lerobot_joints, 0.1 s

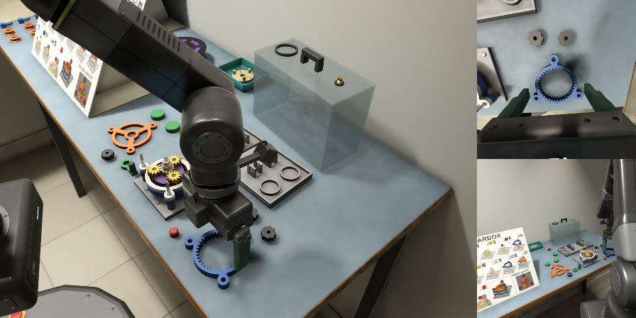R joints 14 39 95 0 47 -35, 486 -174 47, -1 1 -100, 36 -93 -1, 100. Torso joints 458. Base. Camera 407 -542 567, 22 70 -68, 95 -31 -1
{"j1.pos": 14.2, "j2.pos": 38.6, "j3.pos": 94.9, "j4.pos": 0.4, "j5.pos": 46.9, "j6.pos": -35.5, "grip.pos": 91, "t1.pos": 458.0, "forward.pos": 0.0, "left.pos": 0.0, "turn_left.pos": 0.0}

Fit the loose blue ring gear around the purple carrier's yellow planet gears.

{"j1.pos": 14.1, "j2.pos": 39.0, "j3.pos": 95.3, "j4.pos": 0.3, "j5.pos": 46.0, "j6.pos": -35.3, "grip.pos": 91, "t1.pos": 458.0, "forward.pos": -0.1, "left.pos": 0.0, "turn_left.pos": 0.0}
